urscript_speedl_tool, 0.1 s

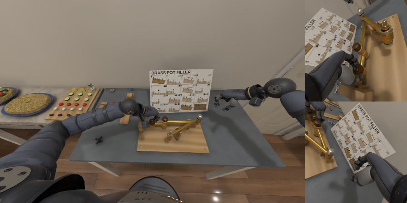R 374 428 356, 0 100 0, -58 0 81, 22, tips 15 29 124, 23 66 126, 7 65 125, -10 40 66, -22 39 60. L -5 532 326, 0 100 0, -84 0 -54, 30, tips 19 -25 124, 24 -71 126, 5 -69 125, -10 -40 61, -21 -40 55. Base. Camera 610, 0 74 68, 100 0 0

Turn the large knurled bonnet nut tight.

speedl(in_tool([0.000, 0.000, 0.000, 0.00, 0.00, 0.00]), a=5) # right
rq_move(197) # right
set_thumb([0.000, 0.000, 0.000]) # right
set_index([0.000, 0.000, 0.000]) # right
set_middle([0.000, 0.000, 0.000]) # right
set_ring([0.000, 0.000, 0.000]) # right
set_little([0.000, 0.000, 0.000]) # right
speedl(in_tool([0.006, -0.006, 0.002, -0.01, 0.00, 0.71]), a=5) # left
rq_move(215) # left
set_thumb([-0.002, 0.010, 0.010]) # left
set_index([0.000, 0.000, 0.000]) # left
set_middle([0.000, 0.000, 0.000]) # left
set_ring([0.000, 0.000, 0.000]) # left
set_little([0.000, 0.000, 0.000]) # left
set_base([0.000, 0.000, 0.00])
